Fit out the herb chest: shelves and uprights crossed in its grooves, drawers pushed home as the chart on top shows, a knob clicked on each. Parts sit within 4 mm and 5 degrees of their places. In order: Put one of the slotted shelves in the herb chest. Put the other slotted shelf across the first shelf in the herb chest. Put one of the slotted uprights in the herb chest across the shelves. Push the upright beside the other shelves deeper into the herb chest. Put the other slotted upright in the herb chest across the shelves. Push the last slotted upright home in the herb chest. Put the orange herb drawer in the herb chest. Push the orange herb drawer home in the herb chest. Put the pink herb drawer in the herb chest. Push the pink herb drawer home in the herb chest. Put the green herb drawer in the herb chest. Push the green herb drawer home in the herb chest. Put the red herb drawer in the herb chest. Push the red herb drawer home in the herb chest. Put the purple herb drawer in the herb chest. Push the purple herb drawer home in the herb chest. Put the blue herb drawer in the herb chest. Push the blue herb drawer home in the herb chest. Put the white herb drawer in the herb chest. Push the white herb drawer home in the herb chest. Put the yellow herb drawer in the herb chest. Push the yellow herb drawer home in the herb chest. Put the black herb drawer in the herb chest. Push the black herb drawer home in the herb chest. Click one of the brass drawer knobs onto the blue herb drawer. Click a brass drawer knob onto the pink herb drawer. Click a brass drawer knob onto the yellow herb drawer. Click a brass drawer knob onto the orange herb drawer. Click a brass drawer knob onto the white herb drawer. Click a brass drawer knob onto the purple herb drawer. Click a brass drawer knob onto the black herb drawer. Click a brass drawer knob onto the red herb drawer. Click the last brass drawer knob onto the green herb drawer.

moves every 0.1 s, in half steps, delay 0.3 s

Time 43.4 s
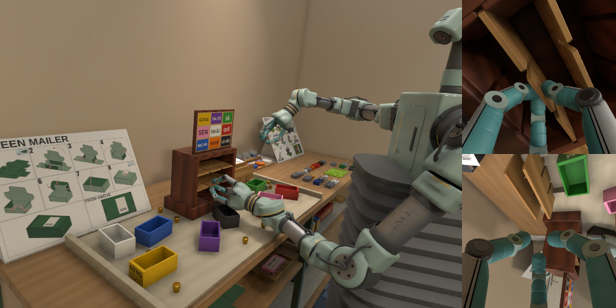C514 R545555551439578483514490402023t500480647i517510647m483510647e650516572 L496588482420492559508400497002t500511647i504495645m493495644e583595388

R480514496498504486500 L501496497t500488494i488509492m511507493
R456532491493508470500 Lt500496498i496503497m504503498
R426558487489514448500e346500480 Lt500501500i501500500m499500500
R409574484486518436500 Lt500502500i502499500m498499500
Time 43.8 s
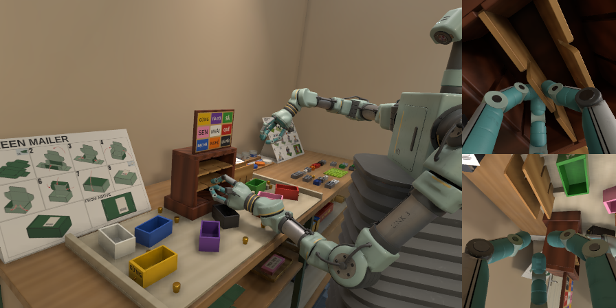C514 R545555551439578483514490402023t500480647i517510647m483510647e650516572 L495588482420492560508400497002t500511647i504495645m493495644e583595388

R409574484487518433500 Lt500503500i502499500m497499500
R423568484491516442500 L504496494t500504500i503498500m496498500
R449560490495512460500 L522494477501500497500i503498500m498499500
R475554494497508479500 L538490459505502491500i504498500
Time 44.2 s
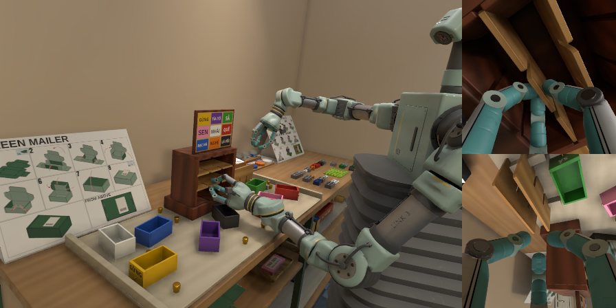C514 R535564550459589481504481402023t500480647i517510647m483510647e629517569 L495588482420492559508400497006t500513647i506493646m492493645e583595388

R494536496499504492500 L537480441510502478500t500503499i508497500m496498501e489498422
L524472432517502464500i507498501m495498502e461480408
L512470424520502452500t500502500i506499501e438462401
L504466412524500436500m497499501e423444392
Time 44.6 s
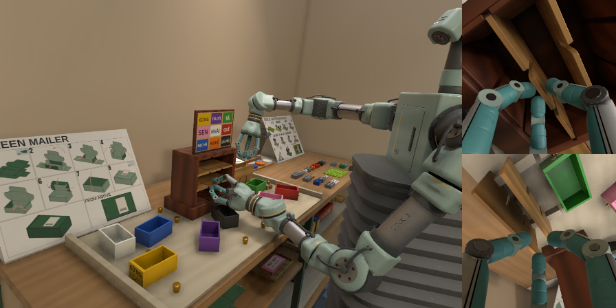C514 R524576548484596479491477403023t500480647i517510647m483510647e606518559 L498588479420493559506400496013t500517647i509491646m489492645e583596384

L500460399529496423500e412424384
L499450386536490414500i501500500e420416387
L499446376538484408500m499500500
L501440370540476405500
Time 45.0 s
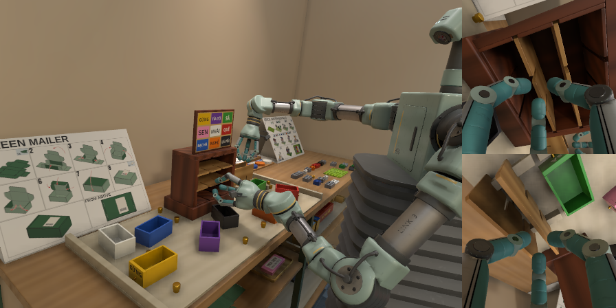C514 R524579548484596479490477403023t500480647i517510647m483510647e604519559 L501584466420507560480403485022t500520647i516490647m484490646e576592367

L501438366541470407500
L500436364540462409500
L498438360542456413500
L496436359541450416500
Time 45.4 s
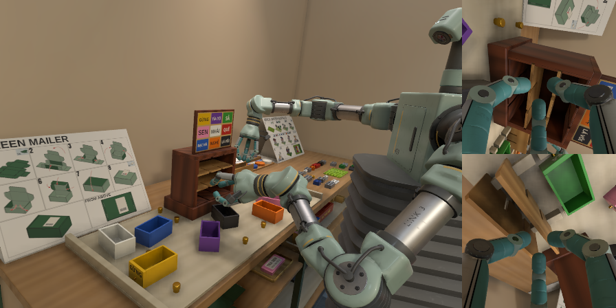C514 R524579548484596479490477403023t500480647i517510647m483510647e605519559 L500576446426535558438431462024t500520647i517490647m483490647e565579349

L496440359542444419500
L497442357541440422500
L498448354541436426500
L497454352541432431500
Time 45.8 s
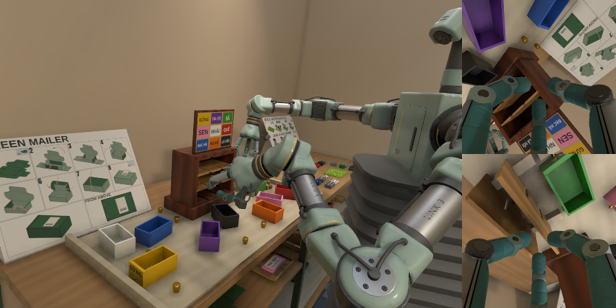C514 R524579548484596479490477403023t500480647i517510647m483510647e605519559 L500567422437557552427480434024t500520647i517490647m483490647e561566334

L497462352544428436500
L498472354543426441500e552436421
L497480358543426445500
L499488377537436455500
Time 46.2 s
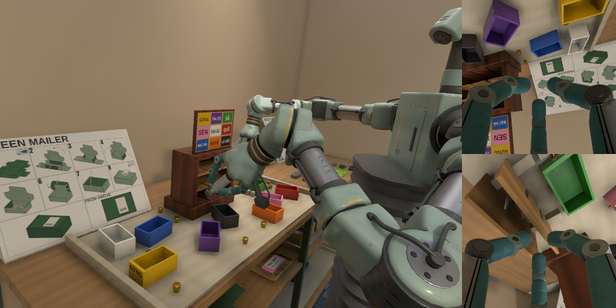C514 R524579547484596479490477403023t500480647i517510647m483510647e605519559 L499558397447571547458526413024t500520647i517490647m483490647e563549317

L499492402530448464500
L502494436519466478500
L500496467
L501496488503494497500
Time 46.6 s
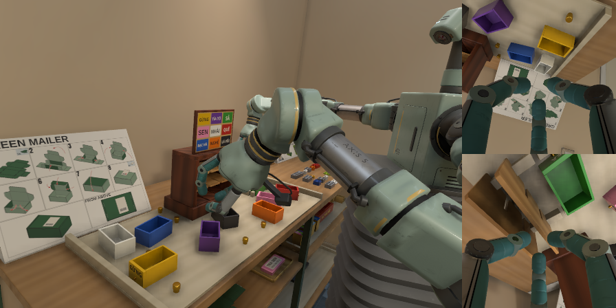C514 R524578547484596479490477403023t500480647i517510647m483510647e605519559 L498555373453576544510554416024t500520647i517490647m483490647e573538303

hold
hold
hold
hold
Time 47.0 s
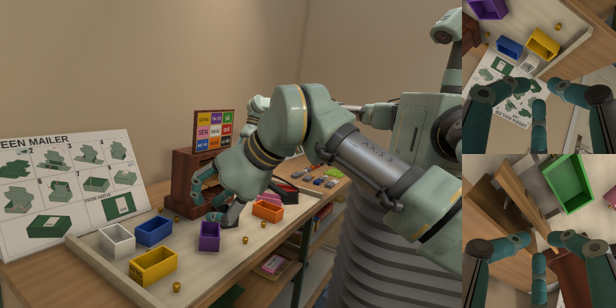C514 R524578547484596479490477403023t500480647i517510647m483510647e604519559 L498554365454577543527559424024t500520647i517490647m483490647e577535299

hold
R503498503 L503498503
hold
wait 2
R503500501
